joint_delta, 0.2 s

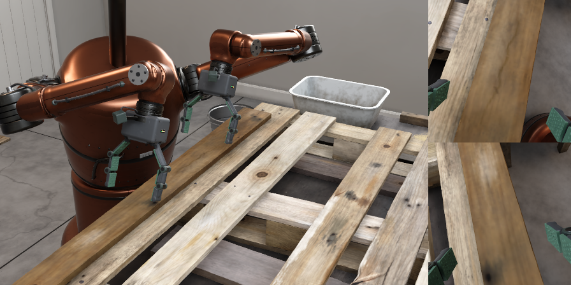R joints 128 40 -64 75 -105 115 -78, 757 -42 185, 30 -30 -91, -71 -71 0, 121. L joints -23 114 80 126 -63 75 12, 517 198 183, 30 -30 -91, -71 -71 0, 130. Torso joints 18. Camera 1888 -156 860, -87 24 -44, 27 96 0

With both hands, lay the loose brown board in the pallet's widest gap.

R498502498498499496496500 L499499499502498498501500
